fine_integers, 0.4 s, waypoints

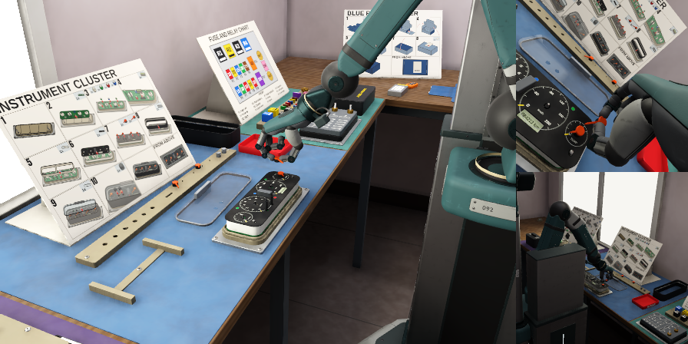R 99 -464 73, 0 -7 -100, 6 -100 7, 3, tips 18 34 106, 19 58 107, 6 44 63. Base. Camera 1002 -103 514, -82 -37 -43, -41 91 -1
9858,-46435,7301,30671,869,-40,258,1786,3383,10583,1856,5839,10738,618,4444,6320,0,0,0

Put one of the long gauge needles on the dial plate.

9722,-45041,6176,30748,882,-30,46,1876,3719,10353,1945,5308,10490,620,4453,6320,25,0,0
